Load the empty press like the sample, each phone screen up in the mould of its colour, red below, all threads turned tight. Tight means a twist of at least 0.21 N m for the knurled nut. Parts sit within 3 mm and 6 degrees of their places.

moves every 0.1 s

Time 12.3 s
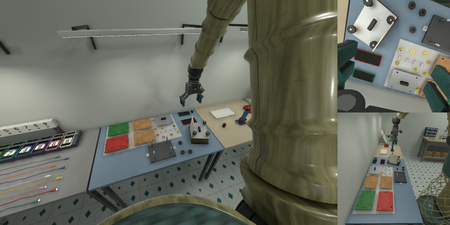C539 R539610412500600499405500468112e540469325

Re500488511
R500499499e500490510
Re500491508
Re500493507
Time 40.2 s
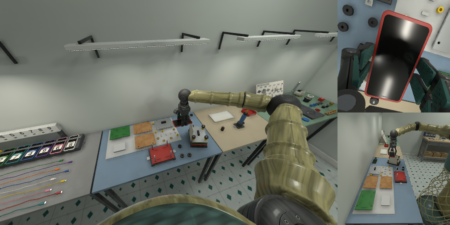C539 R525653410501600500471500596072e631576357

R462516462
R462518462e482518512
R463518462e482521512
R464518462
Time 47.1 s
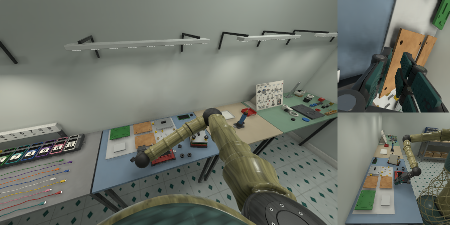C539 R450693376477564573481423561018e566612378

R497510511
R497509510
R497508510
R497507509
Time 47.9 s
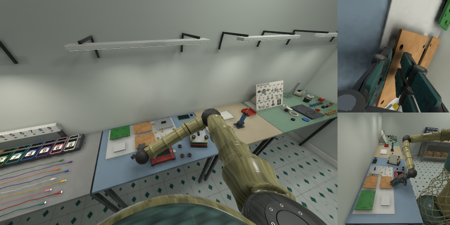C539 R448698384477564573481423561015e565613378

R500500500
hold
hold
hold
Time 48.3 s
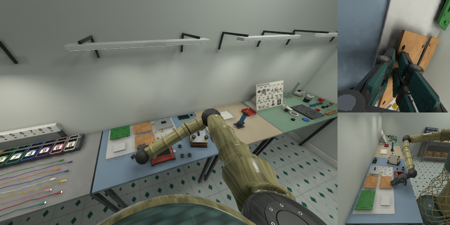C539 R447698384477564574481423561009e565613378

R500493499502500500500
R500484499506500501500
R501475497510500503500e501499500
R501469496513500504500
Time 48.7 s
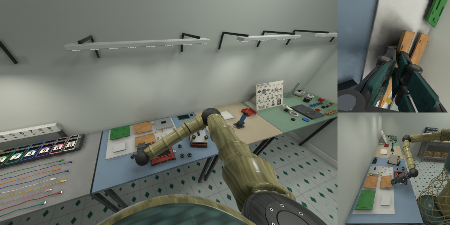C539 R448692384475556579483417553006e565612378

R501466494515500505500
R501464493517500505500
R503464490518500505500
R505466487518501506500
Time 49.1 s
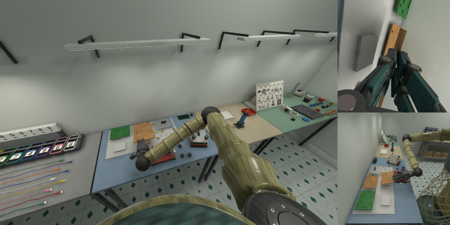C539 R449676381472533590490406532004e564609379

R512471483517501505500
R519477479514500504500
R529487475510500503500e512504498
R537495472506501502500e518508496
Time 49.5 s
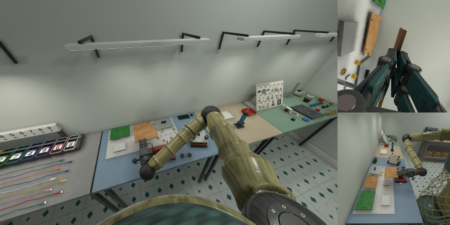C539 R457667372470513595496401512004e565609379

R540500470504501501500e522512494
R540503470504501501500e534526487
R539507471504500501500e547541477
R538509473504500501500e552544471
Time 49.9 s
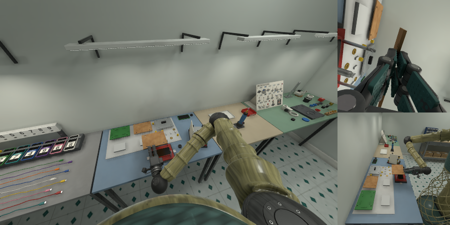C539 R475668359470508595497400508004e581620373

R532511477503500501500e547540469
R523512482503500501500e539534471
R514513489e527526477
R507513495e515516485
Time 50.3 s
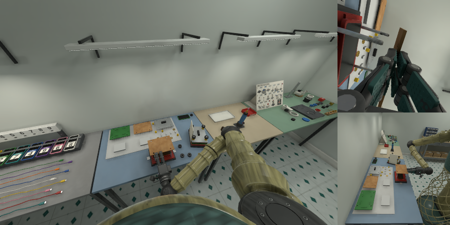C539 R485674351471504595498400504004e597635361

R502508498e506508493
hold
hold
hold
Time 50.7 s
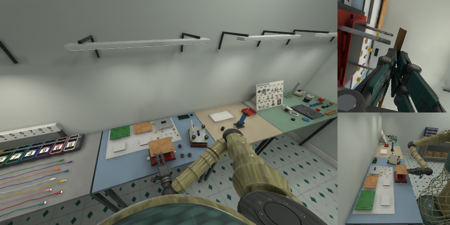C539 R486676351470504595498400504004e599637359

R500504500501500501500e504504497
R501509500502499501500e507509492
R501509500e508510490
R500507500e508509490
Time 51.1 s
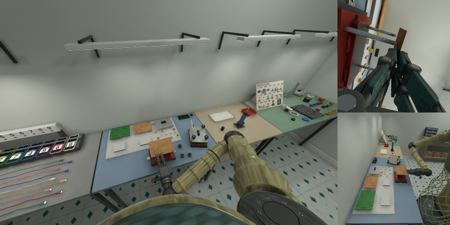C539 R486678351470502595499400502004e601640356

R499505500e507509491
R500506499e506509491
R500503500
hold
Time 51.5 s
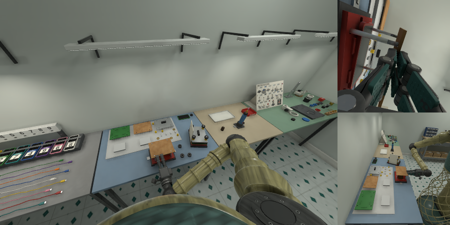C539 R486681351469502595500400502004e603643353

hold
R500504500
R500508500499500500500
R500510499
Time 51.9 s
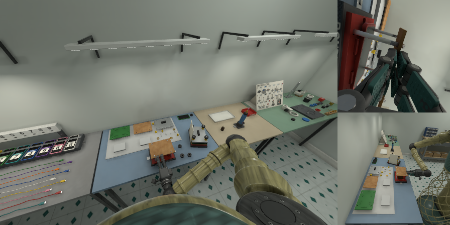C539 R486682351469503595499400503004e603644353

R500508499
R500505500
hold
R500501500
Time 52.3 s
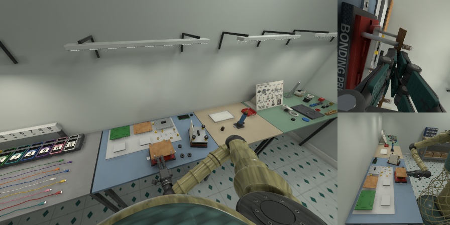C539 R486685351469503595499400503004e603644353

hold
R499501500
hold
R499501499
R500501499
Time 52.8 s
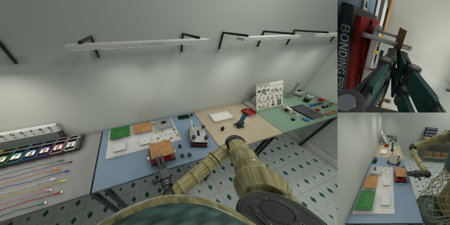C539 R486685351470503595499400503004e602645353

R500501499
R500501500
hold
hold
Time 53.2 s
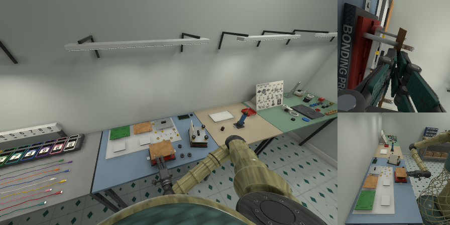C539 R486686351469503595499400503004e602645352

hold
R500507500
R500514500
R500516499
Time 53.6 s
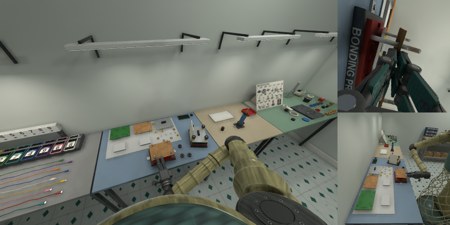C539 R486690351469503595499400503004e602646352

R500514500498500500500
R500512500495500499500e502504496
R500509499494500498510e504502496
R500505499497500499507
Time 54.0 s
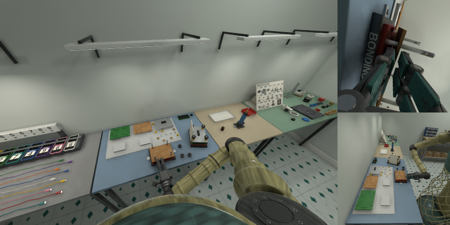C539 R486694351470509595498400509016e602647351

R500502500499500499500
R499500500
hold
hold
hold
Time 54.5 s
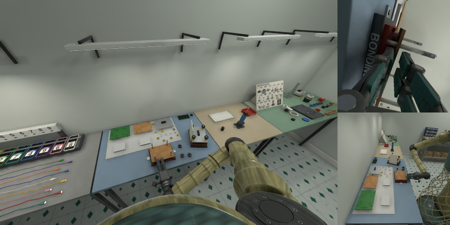C539 R486695351470510595497400510013e602647351

R503499492
R505497484
R504486485
R502473492
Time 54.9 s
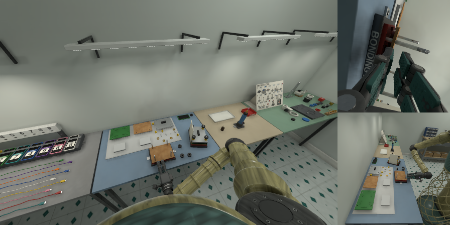C539 R487692346470510595497400510013e603648350

R500461497e505489505
R499454501e512492500
R496454513497500499500e515490499
R492461527493500498500e511481506
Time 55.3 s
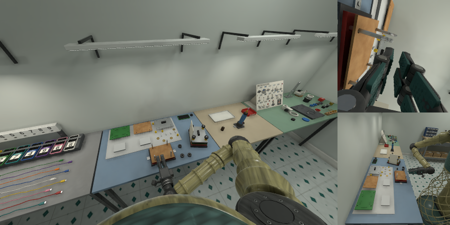C539 R487673348470513595496401512013e607643351

R487474540490500497500e505473514
R485485548488500496500e502471515
R484488550487500496500e501471516
R483489548486500496540e496472516
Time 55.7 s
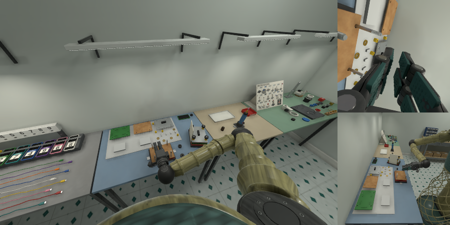C539 R480664367471531591491405529013e608631358

R472491539484500496540e481479519
R459494530483500495540e465487522
R452500526483500494540e456493522
R453507525483500495535
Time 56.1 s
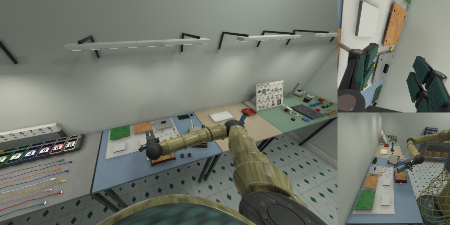C539 R465663382475554581484416552067e595625366

R453512525483500495500
R455516524483499495500e456498513
R454517524483499495500e456501510
R455518524483500495500e453501508
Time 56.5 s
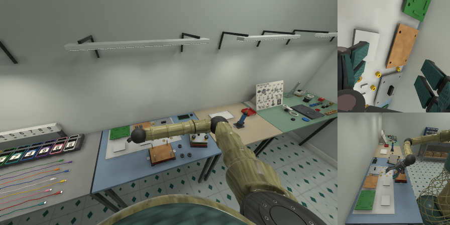C539 R444669393480575564478433571087e575623373

R455518524484500496500e452501506
R455517525484500496500e450499505
R455518524484499495500e447500502
R455518524484499495500e444501499
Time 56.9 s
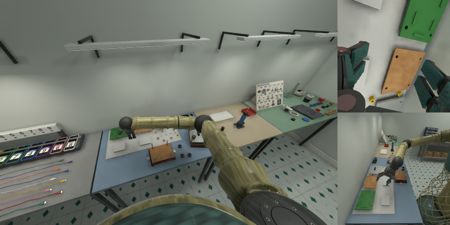C539 R423677404487590543474455586087e552623375

R455518524484500495500e440500496
R455517525484500495500e436498493
R458516523486500496500e436497490
R462515521487500496500e436495486
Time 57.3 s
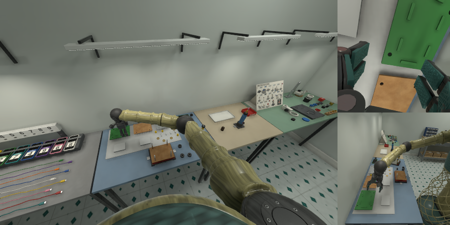C539 R404683415494598519471480594087e524622372

R467514518488500496500
R471512516490500497500
R477510514493500498500
R483507510496500498500
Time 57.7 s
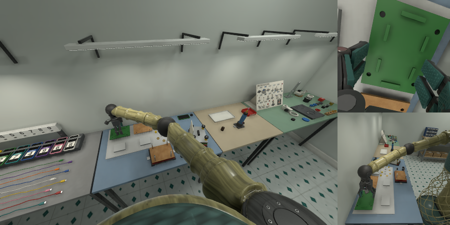C539 R390688422498600501471498596087e496618363

R491505506498500498500
hold
hold
hold
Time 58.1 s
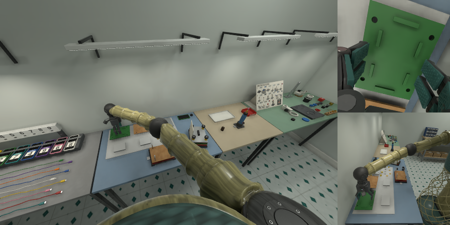C539 R388689423500600499471501596087e488615360

hold
hold
R500507500
R501515501
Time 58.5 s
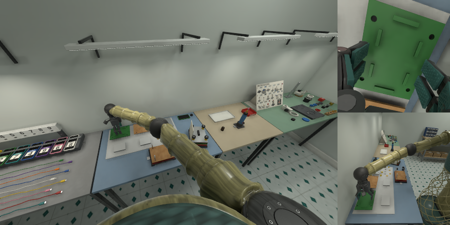C539 R388691423500600500471500596087e488616359

R500517501
R500513500
R500507499
hold
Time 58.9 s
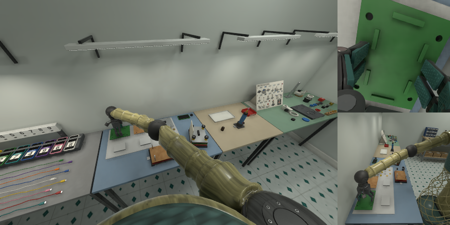C539 R388696424500600500471500596087e486618357

hold
R500500500501500500460
R500500500501500500460
R500500500500500500460
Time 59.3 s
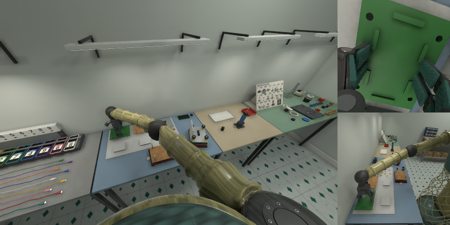C539 R388696424500600500471500596079e486618358

R500501500500500500490
R500500499500500500490
R500500499500500500490
hold
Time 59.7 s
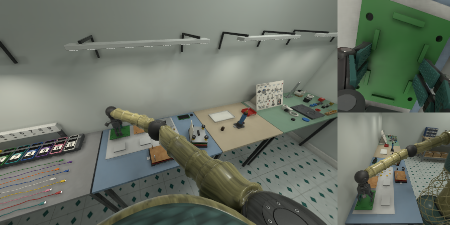C539 R388696423500600500471500596080e486618357

hold
hold
hold
R501492499
R505484498
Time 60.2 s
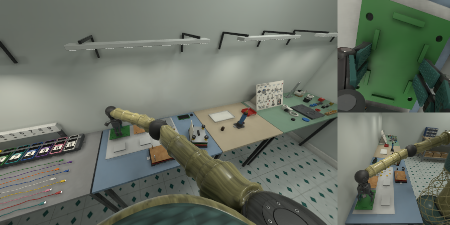C539 R388694423500600500471500596080e488618358

R515480493
R526480486
R537481481e561512522
R543483478
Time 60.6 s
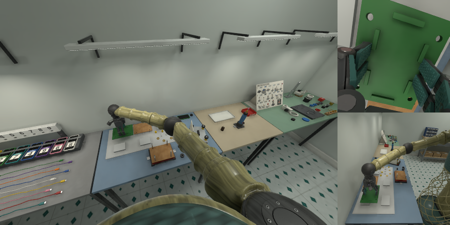C539 R401686416500600501471499596080e508620367

R546483476
R546482475
R546483475
R546483475e553506505
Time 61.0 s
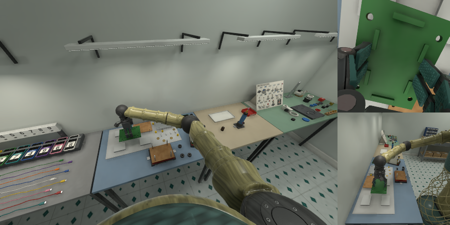C539 R421679405500600501471499596080e535623374

R546482476
R546482476
R546483476
R546485475e548500498
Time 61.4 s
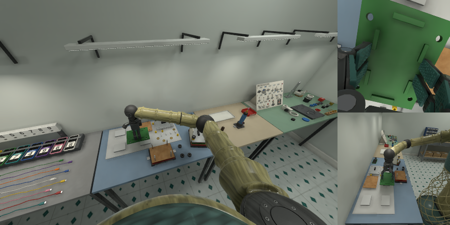C539 R441672395500600501471499596080e558623375

R547490474e548502495
R548495474e549502492
R549498475e549501490
R548499475e549501488
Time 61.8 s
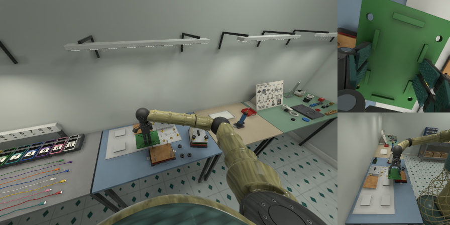C539 R463670383500600500471499596080e580624371

R546500475
R544501476
R539502480
R532501484e532499487
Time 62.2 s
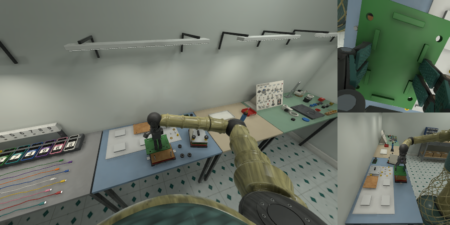C539 R481671374500600500471500596080e599623366

R523501488
R515501491
R507499496
hold
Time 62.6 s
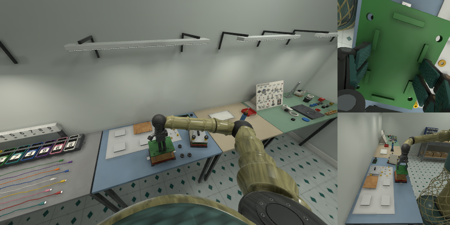C539 R487672370500600500471500596080e607623362

hold
hold
R500503500
R500507500
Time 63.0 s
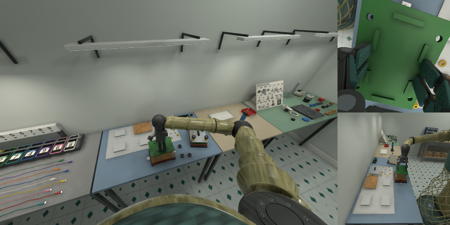C539 R487673371500600500471500596080e607623362

R500508500
R500506500
R500505499
R500504499
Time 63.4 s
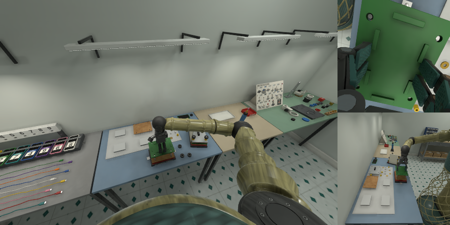C539 R487676371500600500471500596080e607624362

hold
R500500500
hold
hold
R499504499
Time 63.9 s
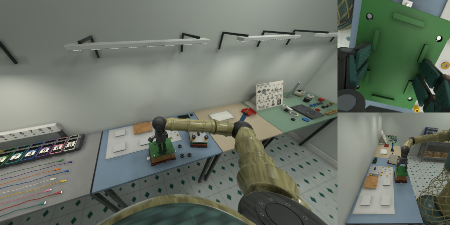C539 R487676371500600500471500596080e607624362

R499508499e499506498
R500508500e500507497
R500506500
R499505500
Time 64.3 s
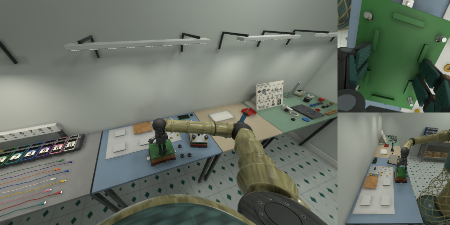C539 R487680371500600500471500596080e607626361

R499505499
hold
hold
hold
hold
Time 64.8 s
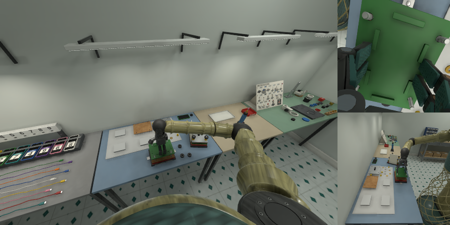C539 R487681370500600500471500596080e607627360

R500507500
R500514500
R500518500
R500519500e500509496
